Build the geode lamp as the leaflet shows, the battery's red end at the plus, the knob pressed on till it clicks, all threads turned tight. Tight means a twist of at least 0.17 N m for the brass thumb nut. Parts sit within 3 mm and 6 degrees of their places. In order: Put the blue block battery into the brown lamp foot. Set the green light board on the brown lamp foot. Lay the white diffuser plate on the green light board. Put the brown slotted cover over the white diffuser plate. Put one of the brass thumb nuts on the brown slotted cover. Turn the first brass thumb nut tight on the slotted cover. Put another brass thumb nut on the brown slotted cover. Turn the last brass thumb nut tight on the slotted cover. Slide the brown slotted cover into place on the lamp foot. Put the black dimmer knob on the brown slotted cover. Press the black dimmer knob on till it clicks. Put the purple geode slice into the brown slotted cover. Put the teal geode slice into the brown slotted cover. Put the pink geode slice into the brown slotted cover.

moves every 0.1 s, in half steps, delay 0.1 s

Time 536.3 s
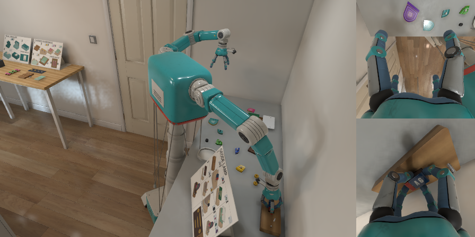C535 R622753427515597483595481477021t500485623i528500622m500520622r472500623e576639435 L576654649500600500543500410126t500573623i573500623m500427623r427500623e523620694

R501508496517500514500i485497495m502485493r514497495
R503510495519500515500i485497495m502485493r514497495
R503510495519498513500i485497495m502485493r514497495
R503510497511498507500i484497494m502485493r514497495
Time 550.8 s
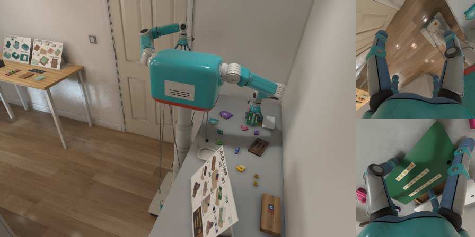C535 R655760633501600499594499465087t500448623i593500612m500549623r408500612e656666573 L509654703500600500594500465126t500573623i573500623m500427623r427500623e439620697

Rt500505500
Ri499500501r499500499
hold
R500494500
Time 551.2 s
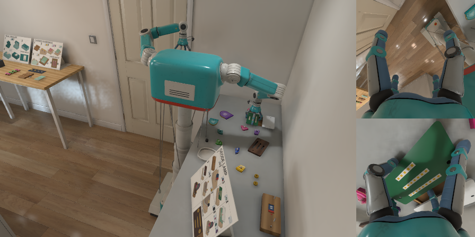C535 R655760633501600499594499465086t500448623i589500615m500548623r412500615e656666573 L509654703500600500594500465126t500573623i573500623m500427623r427500623e439620697

R500478500
R501458498
R499436497501500503500
R499424497
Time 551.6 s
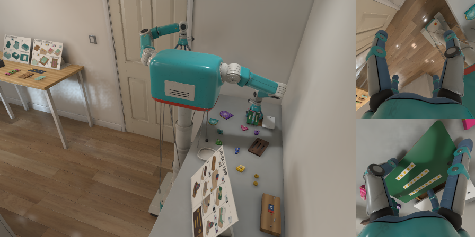C535 R656756633501600499594499465086t500448623i591500613m500548623r413500616e657664572 L510654703500600500594500465126t500573623i573500623m500427623r427500623e439620697

R501434498
R500452500
R500474500
hold
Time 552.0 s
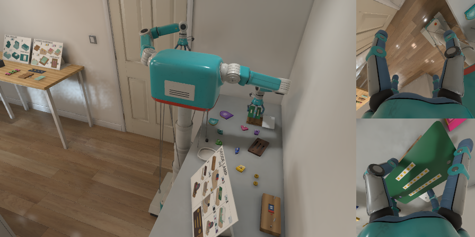C535 R656743633500600500594500465086t500448623i591500613m500548623r413500616e659655569 L509654703500600500594500465126t500573623i573500623m500427623r427500623e439620697

R499498497502500501500
hold
hold
hold
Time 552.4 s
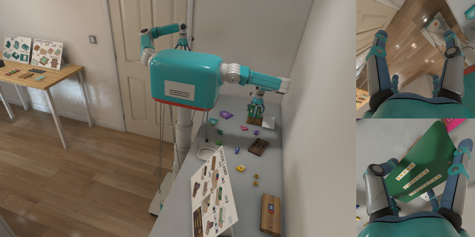C535 R656742633500600500594500465086t500448623i591500613m500548623r413500616e660654569 L509654703500600500594500465126t500573623i573500623m500427623r427500623e439620697

hold
B496500494
B490500483
B483500468
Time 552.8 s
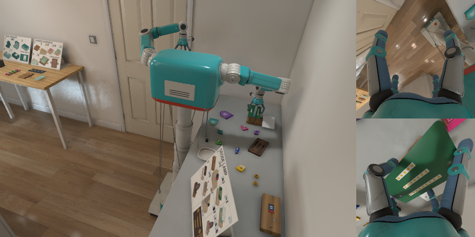C535 R656742632499600500594501465086t500448623i591500613m500548623r413500616e659654567 L510654703500600500594500465126t500573623i573500623m500427623r427500623e439620697

R498494490 L498494490 B476500456
B470499446
L501498498 B465498434
R500498500 B462498423
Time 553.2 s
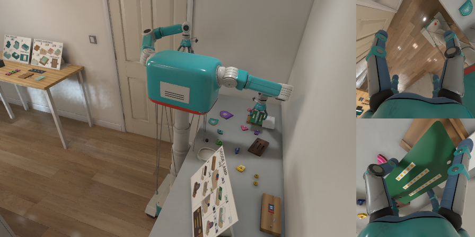C535 R654742608500600500589500455086t500448623i591500613m500548623r413500616e651654544 L516654693500600500590500456126t500573623i573500623m500427623r427500623e446620696

R501498498 L501498498 B458497410
R499496496 L499496496 B457496405
B457495400
L500498500 B458494399
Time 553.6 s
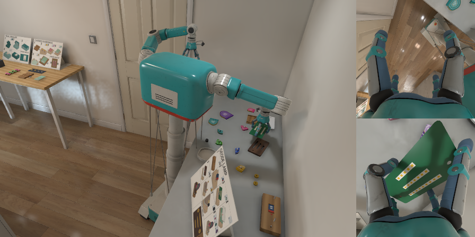C535 R646742567500600500580501440086t500448623i591500613m500548623r413500616e632654505 L526654676500600500580500440126t500573623i573500623m500427623r427500623e457620691

R500498500 B461493401
B465492406
B471490416
B476489425
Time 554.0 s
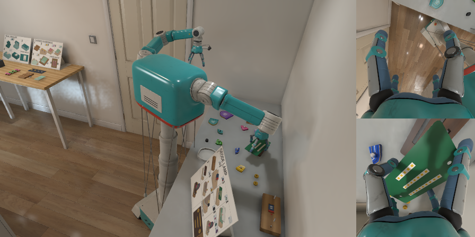C535 R631742526500600501567501425086t500448623i591500613m500548623r413500616e604654468 L535654656500600500567500426126t500573623i573500623m500427623r427500623e471620685

R502498504 L500498502 B483488436
L500498502 B490487448
hold
L500500502
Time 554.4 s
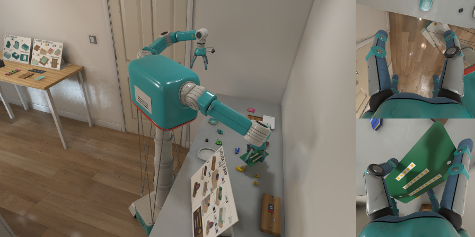C535 R619742504500600501557501418086t500448623i591500613m500548623r413500616e586654449 L540654645500600500557500418126t500573623i573500623m500427623r427500623e480620681

R501498504
R499496506 L494498503
hold
hold
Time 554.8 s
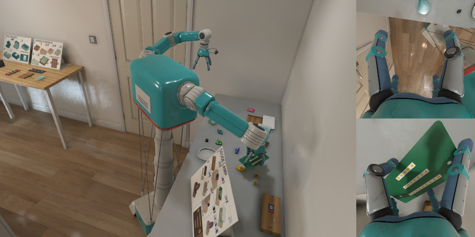C535 R618742500500600500554501416086t500448623i591500613m500548623r413500616e582654446 L544654644500600500554500416126t500573623i573500623m500427623r427500623e485620681

hold
R500498500
hold
hold
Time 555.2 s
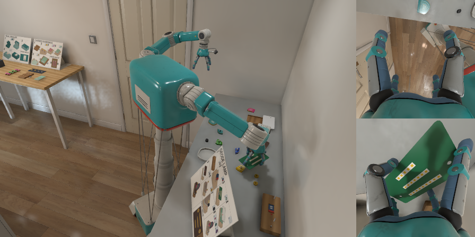C535 R618742500500600500554501416086t500448623i591500613m500548623r413500616e582654446 L544654643500600500554500416126t500573623i573500623m500427623r427500623e485620681

R499496482500496500500 B500500500
R502494463500490500500
R502490441500484498500
R503490424500480498500
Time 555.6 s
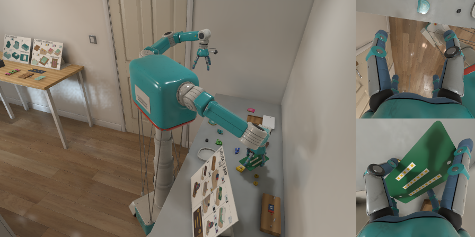C535 R618742496500600500557500418086t500448623i591500613m500548623r413500616e581652444 L543654643500600500554500416126t500573623i573500623m500427623r427500623e484620681

R504490410500478500500
R503490404500476500500
R502490400500474500500
R502488398500474500500
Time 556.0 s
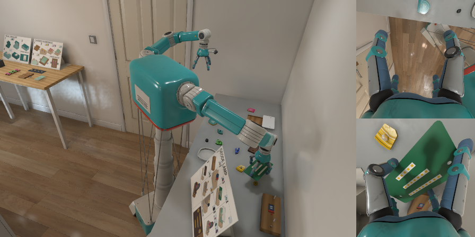C535 R619740477500600500570500428086t500448623i591500613m500548623r413500616e576643437 L544654643500600500554500416126t500573623i573500623m500427623r427500623e484620681

R504488398500474498500
R504488398500474498500
R504490400500474500500
R504490400498474500500
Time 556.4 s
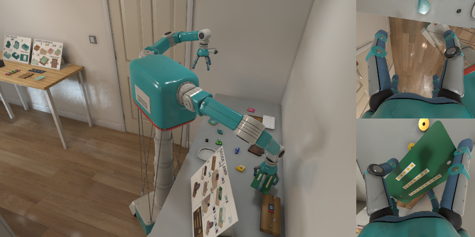C535 R620738455500600500582500443086t500448623i591500613m500548623r413500616e571635432 L544654643500600500554500416126t500573623i573500623m500427623r427500623e485620681

R504492400498474498500
R505500402500474498500
R502520420500480500500
R500540445500486500500
